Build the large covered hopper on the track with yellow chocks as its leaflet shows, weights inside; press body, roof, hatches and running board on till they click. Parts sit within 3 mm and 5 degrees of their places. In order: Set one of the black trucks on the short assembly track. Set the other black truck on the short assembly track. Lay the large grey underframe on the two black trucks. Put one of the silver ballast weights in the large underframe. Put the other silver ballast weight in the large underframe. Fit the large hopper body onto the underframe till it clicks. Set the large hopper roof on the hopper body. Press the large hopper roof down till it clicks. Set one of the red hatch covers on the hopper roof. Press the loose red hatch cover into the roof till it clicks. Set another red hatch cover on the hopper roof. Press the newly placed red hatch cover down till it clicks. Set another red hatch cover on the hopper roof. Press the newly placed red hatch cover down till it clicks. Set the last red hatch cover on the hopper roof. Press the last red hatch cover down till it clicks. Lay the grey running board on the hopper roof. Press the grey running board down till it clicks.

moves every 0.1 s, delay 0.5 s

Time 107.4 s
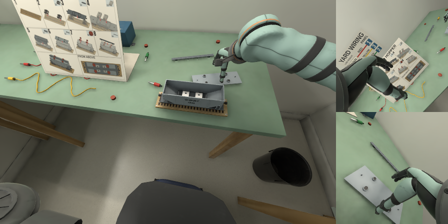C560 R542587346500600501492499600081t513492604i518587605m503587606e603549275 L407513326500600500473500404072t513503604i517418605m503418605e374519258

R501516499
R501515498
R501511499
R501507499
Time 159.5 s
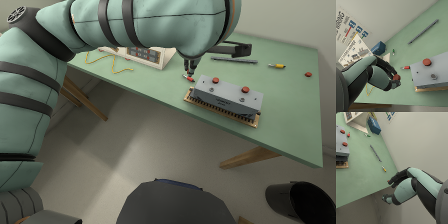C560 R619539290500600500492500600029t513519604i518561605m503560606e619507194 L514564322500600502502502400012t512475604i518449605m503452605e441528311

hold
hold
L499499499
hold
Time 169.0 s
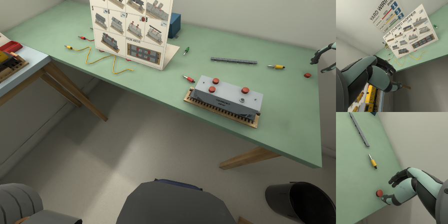C560 R635587348500600501482499598033t513517604i518562605m503563605e622550255 L404513307500600500503500400029t513482605i518440606m504440606e370517238

R499505499
R500502499
R500500498
hold
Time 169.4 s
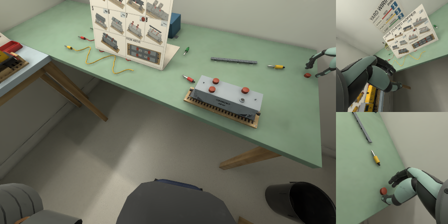C560 R635594348500600501482499598033t513517604i518562605m503563605e621554255 L404513307500600500503500400029t513482605i518440606m504440606e370517238

R500500499t500499501
Rm501499500
Rt500502501i500498500m501497500
Rt500505500i500495500m500495500
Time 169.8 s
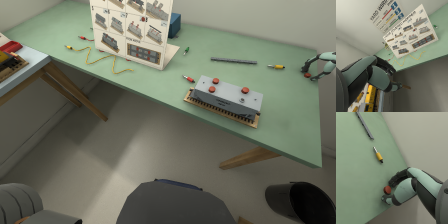C560 R635597348500600501482499598033t513517604i518562605m503563605e621555255 L404513307500600500503500400029t513482605i518440606m504440606e371517238

Rt500505500m500495500
Rt500506500i500495500m500495500
Rt500506500i500495500m500495500
Rt500507499i500495500m500495500
Rt500507499i500495500m500495500
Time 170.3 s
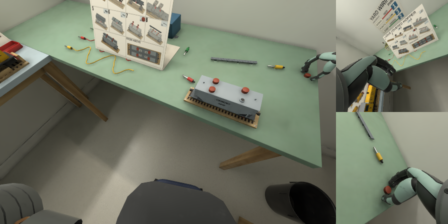C560 R635597348500600501482499598030t512518605i518561605m504560605e621555255 L404513307500600500503500400029t513482605i518440606m504440606e371517238

Rt500507499i500495500m500495500
Rt500506500i500495500m500495500
Rt500501500i500499500m500495500
Rm500494500
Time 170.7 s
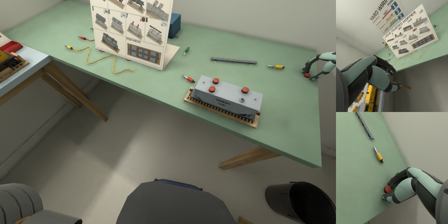C560 R635597348500600501482499598022t512520605i518555605m504555605e621555255 L404513307500600500503500400029t513482605i518440606m504440606e371517238

Rt501506498i499496499m500499499
Rt501511497i499493498m500499498
Rt501512497
Rm500498499
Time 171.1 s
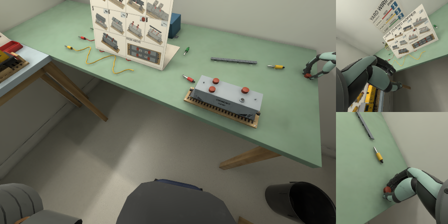C560 R635597348500600501482499598015t512523605i518551606m504549606e621555255 L404513307500600500503500400029t513482605i518440606m504440606e371517238

hold
R500500499
R500494499
R500486499
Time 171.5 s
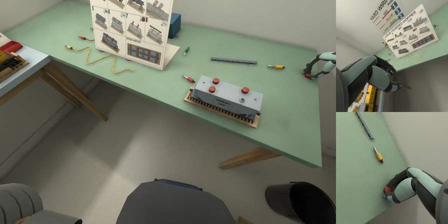C560 R635597348500600501482499598013t512523605i517550605m503548605e621555255 L404513307500600500503500400029t513482605i518440606m504440606e371517238

R498475498501498500500
R494467496500496500500
R486462492500494500500
R478460488500493500500e507481490
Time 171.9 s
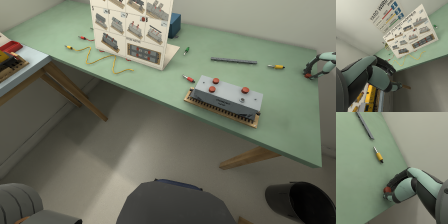C560 R635596348500600501482499598013t512524605i517550606m503548605e621555255 L404513307500600500503500400029t513482605i518440606m504440606e371517238

R469465484500492500500
R462471481500492501500
R459478479500491501500
R457484477499491501500
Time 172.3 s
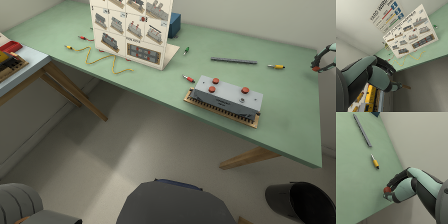C560 R632583346500600502477498597013t512524605i518550606m503548605e623549253 L404513307500600500503500400029t513482605i518440606m504440606e370517238

R455488477499491501500
R454491477499490501500
R454493477499490501500
R454493477500490501500
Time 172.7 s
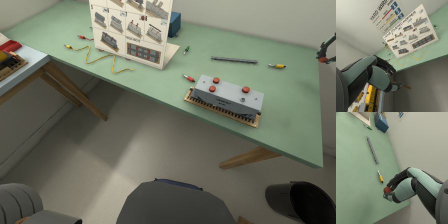C560 R619571340500600502467498594013t512524605i518550606m503548605e626543247 L403513306500600500503500400029t513482605i518440606m504440606e371517238

R454492477500490501500
R454492477499490501500
R454493477499490501500
R454494477500490501500
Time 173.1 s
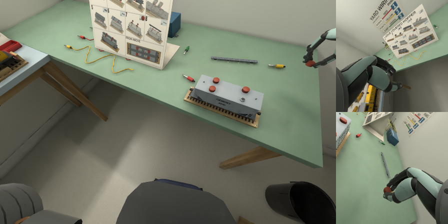C560 R599567330501600502454499589013t512524605i518550606m503548605e628539240 L404513306500600500503500400029t513482605i518440606m504440606e371517238

R455495477500491501500
R455497477499491501500
R458501479499492501500
R463505482500494501500
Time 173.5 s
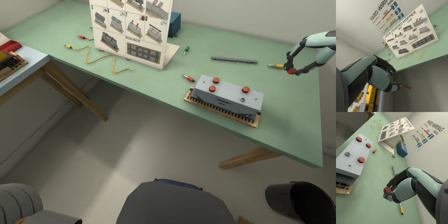C560 R577564319500600502440499580013t512524605i518550606m503548605e629537239 L404513306500600500503500400029t513482605i518440606m504440606e371517238

R472510486500495501500
R482514489500496501500
R491514494
R497510497499499501500
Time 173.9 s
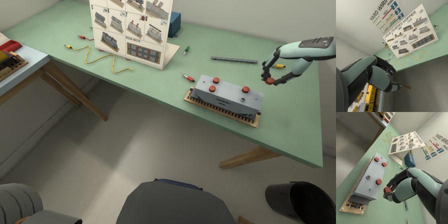C560 R560563310500600502431499573013t512524605i518550606m503548605e627537242 L404513306500600500503500400029t513482605i518440606m504440606e371517238

R499505498499499501500
R500501499
hold
hold
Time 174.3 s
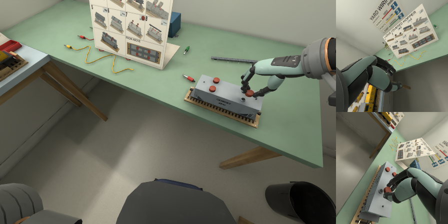C560 R549569305500600502427498568013t512524605i518550606m503548605e626540247 L404513306500600500503500400029t513482605i518440606m504440606e371517238

hold
hold
R501499499
R502499499
hold
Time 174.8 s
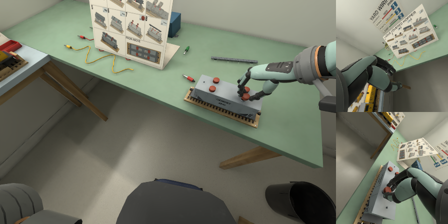C560 R549571305499600501426498567013t512524605i518550606m503548605e626541247 L404513306500600500503500400029t513482605i518440606m504440606e371517238

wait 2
R499500499501500500500
R498502500502500500500
R498503500
R499502499
R500502499
R501502499
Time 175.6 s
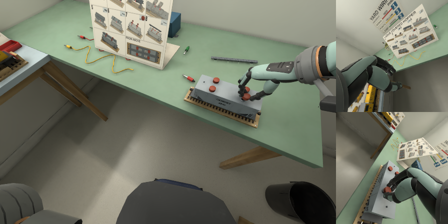C560 R549571305499600501426498567013t512524605i518550606m503548605e626541247 L404513306500600500503500400029t513482605i518440606m504440606e371517238

R501502499
R500501499
R500500499
hold
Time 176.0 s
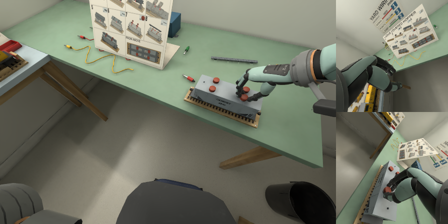C560 R548573305499600502426497567013t512524605i518550606m503548605e626542247 L404513306500600500503500400029t513482605i518440606m504440606e371517238

hold
Rt500505499i500497499m500499499
Rt500501500i500500501m500499500
R501498498t500499500i500501500m500501500
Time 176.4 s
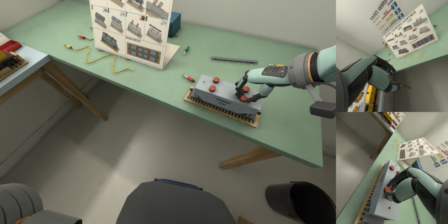C560 R548574305499600502426497567013t512524605i518550606m503548605e626543247 L404513306500600500503500400029t513482605i518440606m504440606e371517238

Rt500498500i500502500m500502500
R501498498t500498500i500502499m500503500
R501497498t500497500i500503500m500503500
R501494498t501494500i500508500m500510500
R500492500t501496500
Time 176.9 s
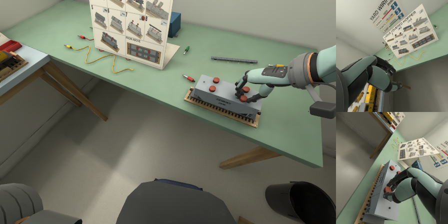C560 R549574305499600502426497567014t512524605i518551606m503549605e626543247 L404513306500600500503500400029t513482605i518440606m504440606e371517238

R497491504501500501500t501498500
R494492507502500503500
R493494508503500503500
R493497508503500503500
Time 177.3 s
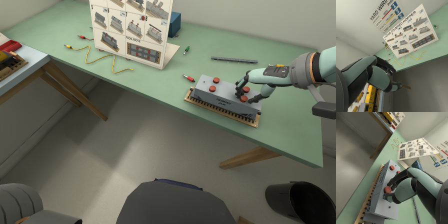C560 R549573305499600502426497567019t512521605i518554606m503552605e626542246 L404513306500600500503500400029t513482605i518440606m504440606e371517238

R496500504502500502500
R499502501
R500504499
R500505499
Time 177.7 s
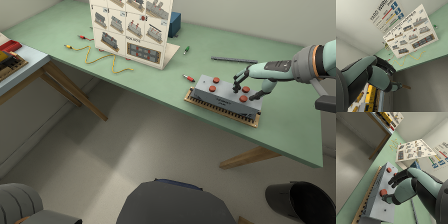C560 R547570306497600504426495567030t512518605i518561606m503560605e625542248 L404513306500600500503500400029t513482605i518440606m504440606e371517238

R501505499
R501507499t501500500
R500507500
R500507500
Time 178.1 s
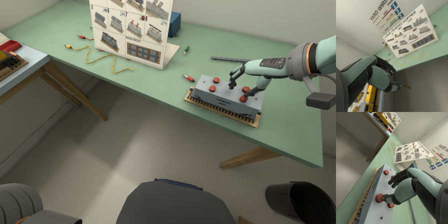C560 R545570309494600506426491567030t513518605i518561606m503560605e625544250 L404513306500600500503500400029t513482605i518440606m504440606e371517238

hold
hold
R500504500t502499501
R500501500
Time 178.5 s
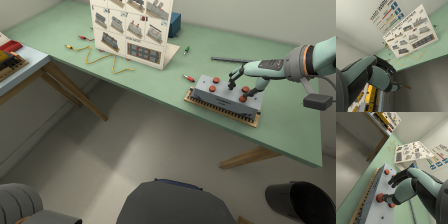C560 R546571309494600506426492567029t512519604i518561606m503560605e625545250 L404513307500600500503500400029t513482605i518440606m504440606e371517239

R500497500
R500494499
R500494498
Rt499500500
hold
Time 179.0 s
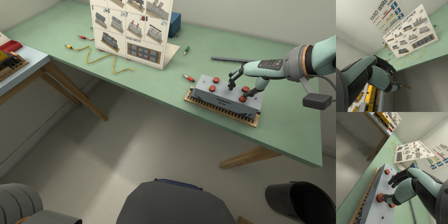C560 R546571309495600506426492567030t512518604i518561606m503560605e624544251 L404513307500600500503500400029t513482605i518440606m504440606e371517239

hold
R501492500500501500500
R502486502500502500500
R504483511500505500500
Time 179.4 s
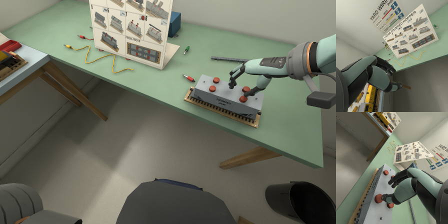C560 R545570309494600506426491567030t514518605i518561606m503560605e624543250 L403513306500600500503500400029t513482605i518440606m504440606e371517238

R508482522500509500500
R512486533500512500500
R514491540500515499500
R515494543500517499500
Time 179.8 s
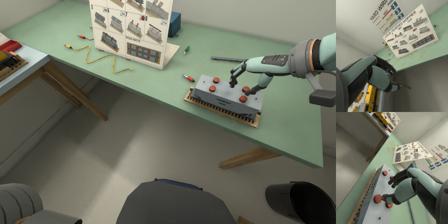C560 R546568309494600506427491568030t513518605i518561606m503560605e624543250 L404513306500600500503500400029t513482605i518440606m504440606e371517238

R515496543500517499500
R515498541500517499500
R515499540500518499500
R514500539500518500500
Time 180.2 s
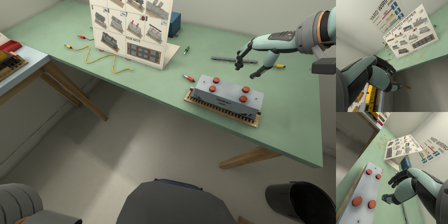C560 R550562321495600506438492578030t513518605i518561606m503560605e622540255 L404513306500600500503500400029t513482605i518440606m504440606e371517238

R514502539501517500500
R514507539501517499500
R514511538500518499500
R513518536500518499500
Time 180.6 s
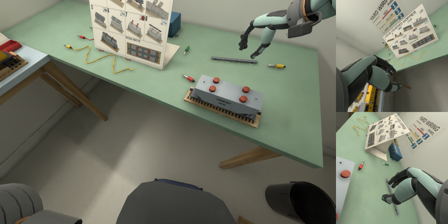C560 R556561340498600505460494591030t513518605i518561606m503560605e616539263 L404513306500600500503500400029t513482605i518440606m504440606e371517238

R512524534501517499500
R510530526501515499500
R507533518501513499500
R505530510501511500500
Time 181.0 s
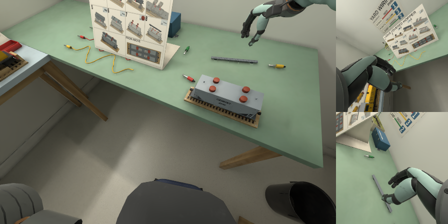C560 R562564360499600504488496599030t513518605i518561606m503560605e605539274 L404513306500600500503500400029t513482605i518440606m504440606e371517238

R503525504501509500500
R501519501500506500500
R501512500500503500500
R500506499
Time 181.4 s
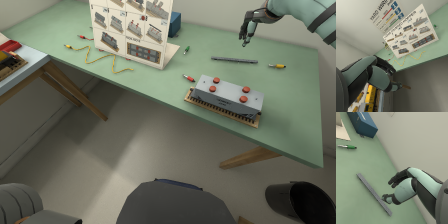C560 R566575371500600503509497600030t513518605i518561606m503560605e598542280 L403513306500600500503500400029t513482605i518440606m504440606e371517237

hold
hold
R501498498
R501499498
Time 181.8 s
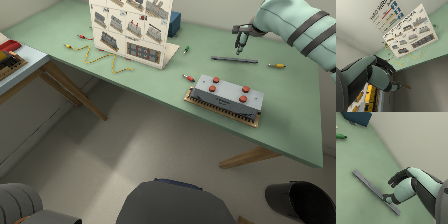C560 R567585374500600503520497598030t513518605i518561606m503560605e594547282 L403513306500600500503500400029t513482605i518440606m504440606e371517237

R501502498
R501507499
R501514499
R501519498
R501516498
R500509499
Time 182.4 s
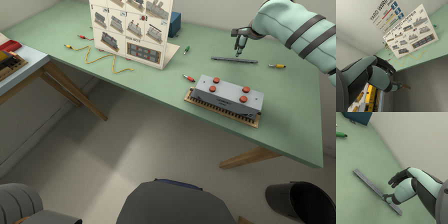C560 R567586374501600503521497598030t513518605i518561606m503560605e594548282 L403513306500600500503500400029t513482605i518440606m504440606e371517237

R500504499
R500502498
hold
hold
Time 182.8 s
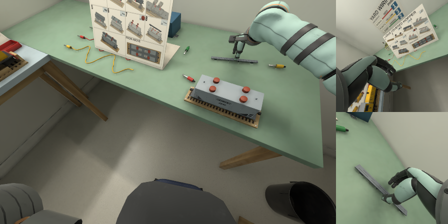C560 R567593374501600503520497598030t513518605i518561606m503560605e594552281 L403513306500600500503500400029t513482605i518440606m504440606e371517237

R501499499t500504500i500495500m500497500
Rt500506500i500493500m500495500
Ri500493500m500495500
Rt500506500i500493500m500495500
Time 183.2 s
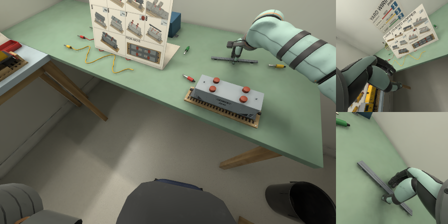C560 R567596374501600503520497598030t513518605i518561606m503560605e594553281 L403513306500600500503500400029t513482605i518440606m504440606e371517237

Rt500505500i500493500m500495500
Rt500506500i500493500m500495500
Rt500506500i500492500m500494500
Rt500501499i500497499m500494500
Rm500494500
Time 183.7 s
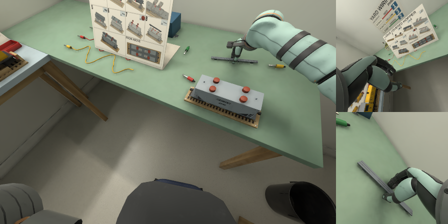C560 R567596374500600503520497598021t513522605i518555606m503556605e594553281 L403513306500600500503500400029t513482605i518440606m504440606e371517238

Rt500508498i499493498m500499499
Rt501514497i499491498
Rt501517496i499489497m500499498
Rm501497498
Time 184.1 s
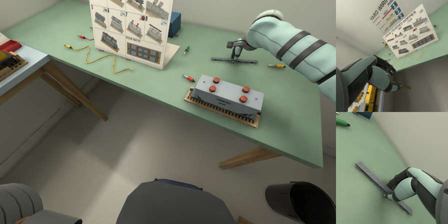C560 R567596374500600503520497598011t513526606i518549607m503550606e594553281 L404513306500600500503500400029t513482605i518440606m504440606e371517238

hold
R501498498i499488495
R501492498
R500484498500501500500
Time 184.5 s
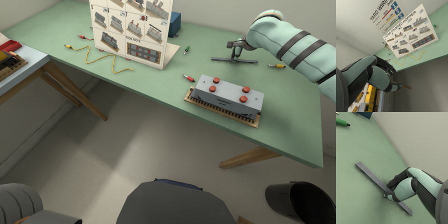C560 R567596374500600503520497598010t512525605i518548607m503549606e594553281 L404513306500600500503500400029t513482605i518440606m504440606e371517238

R499474496e499485502
R498465493500502500500
R494460484500504500500
R489460475500504500500t504515495i500489496
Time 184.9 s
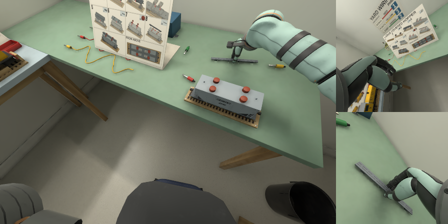C560 R567596374501600503521497598009t512526605i517547607m504549605e594553281 L404513306500600500503500400029t513482605i518440606m504440606e371517237

R486463467500504500500
R484469461500505500500
R482475457499506500500
R480481454499506500500
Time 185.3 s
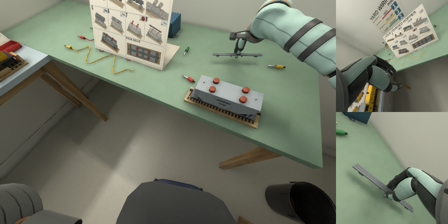C560 R567586373501600503523497597009t511526605i517547606m504549605e595548281 L404513306500600500503500400029t513482605i518440606m504440606e371517237

R479485452499505500500
R479487452498505501500
R480490452498505501500
R479492452499505500500
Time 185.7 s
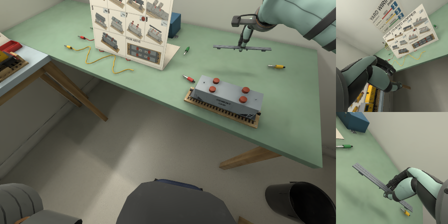C560 R560570357501600504530496595009t512526605i519547606m504550605e602538276 L404513306500600500503500400029t513482605i518440606m504440606e371517237

R480496455499505500500
R483501460498504500500
R487508469498503500500
R491513478499503500500
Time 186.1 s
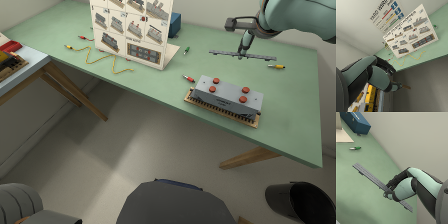C560 R552565339501600504537496593009t513526605i519547606m504550605e605532274 L404513307500600500503500400029t513482605i518440606m504440606e371517238

R496513487
R498510494
R500505498
R501501499
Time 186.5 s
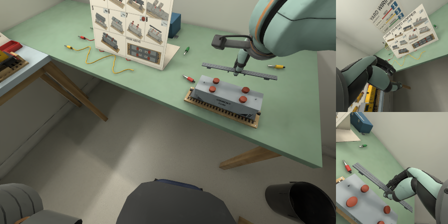C560 R543564319502600504543496590009t513526605i519547606m504550605e603521272 L404513307500600500503500400029t513482605i518440606m504440606e371517238

hold
hold
R501500499500501502500
R502501500500502503500t504515496m499496498
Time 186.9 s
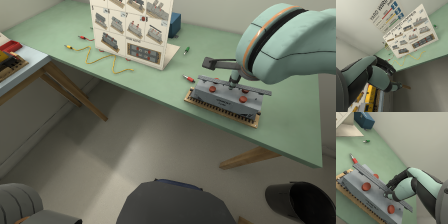C560 R541570314502600503545496589009t513526605i519547606m504550605e602522273 L404513307500600500503500400029t513482605i518440606m504440606e371517238

R502503500501503503500
R502504500501503503500
R502505500501502504500
R502505500501502503500
R501502500501502502500
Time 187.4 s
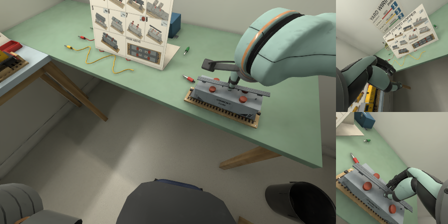C560 R541570314500600503546497589009t513526605i519547606m504550605e603522273 L404513307500600500503500400029t513482605i518440606m504440606e371517238

R500500499
hold
hold
R500497498500498498500
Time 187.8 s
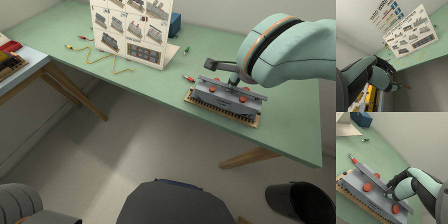C560 R542572315496600504549499587009t514526605i519547606m503549605e604524273 L404513307500600500503500400029t513482605i518440606m504440606e371517238

R499496497500497496500
hold
R500499498t501515495m501498499
R501500499
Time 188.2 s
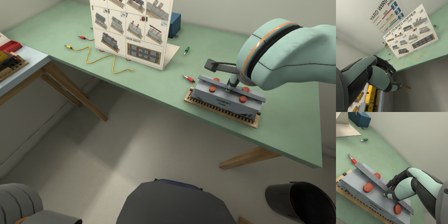C560 R542573315494600505551499586009t514526605i519547606m503549605e604525273 L404513307500600500503500400029t513482605i518440606m504440606e371517238

R501500499
hold
hold
hold
